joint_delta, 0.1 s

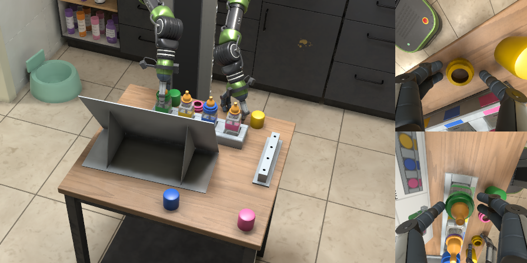R joints -29 9 76 -23 -52 -145, 526 -22 125, -3 -4 -100, -100 -2 3, 57, tips 0 -38 145, 12 36 146, -12 36 146. L joints -6 0 67 -42 -45 -108, 468 232 17, 0 0 -100, 75 66 0, 65, tips 0 42 146, 12 -40 147, -12 -40 146. Torso joints 844. Base. Camera 1981 179 1299, -74 -4 -68, -9 99 4

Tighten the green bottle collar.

R514487516575548364501t500500500i500500500m500500500 L500500499500500500500t500500500i500500500m500499500 B500500500
